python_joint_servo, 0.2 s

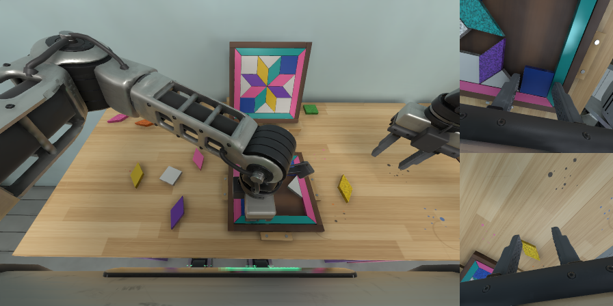R joints 55 88 -57 121 -91 89 -109, 330 -380 952, -1 0 -100, -63 -78 0, 47. L joints 86 2 -102 117 -99 81 27, 239 -50 889, 0 0 -100, -100 0 0, 51. Torso joints 418. Base. Head 0 55. Camera 112 0 1280, 57 0 -82, 0 -100 0
right.servo_j([0.965, 1.539, -0.993, 2.115, -1.597, 1.559, -1.894])
right.gripper.move(0.047)
left.servo_j([1.500, 0.033, -1.784, 2.044, -1.735, 1.416, 0.463])
left.gripper.move(0.051)
torso.move(0.418)
base.move(0.000, 0.000, 0.000)
head.move(0.001, 0.960)

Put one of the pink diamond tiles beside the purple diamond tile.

left.servo_j([1.504, 0.033, -1.778, 2.046, -1.729, 1.420, 0.463])
left.gripper.move(0.058)
